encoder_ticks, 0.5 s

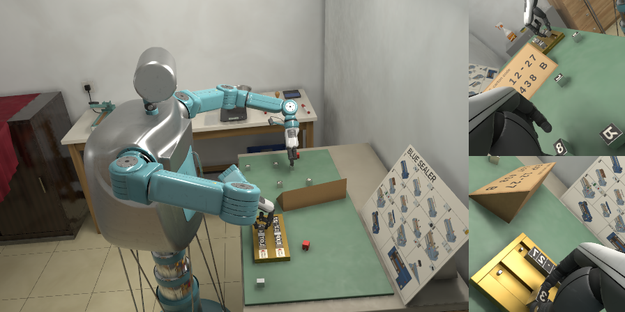R joints 89 15 -113 121 43 -82 109, 360 -15 51, -13 -3 -99, 98 13 -13, 7, tips 15 32 124, 16 63 125, 6 45 62. L joints 65 66 -74 69 122 -71 -90, 456 417 57, 0 0 -100, -17 99 0, 23, tips 16 -21 124, 15 -73 126, 6 -44 74. Torso joints 354. Base. Camera 498 -1062 912, -17 86 -48, 99 14 -10
3061,2219,765,3425,2533,1120,3287,7,15,32,124,16,63,125,6,45,62,2793,2801,1207,2836,3432,1240,1028,23,16,-21,124,15,-73,126,6,-44,74,354,0,0,2048

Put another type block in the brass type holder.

3037,2207,714,3467,2400,1055,3368,0,17,50,117,18,45,118,6,45,63,2791,2800,1206,2835,3432,1240,1027,22,16,-20,124,15,-72,126,6,-44,74,354,0,0,2048
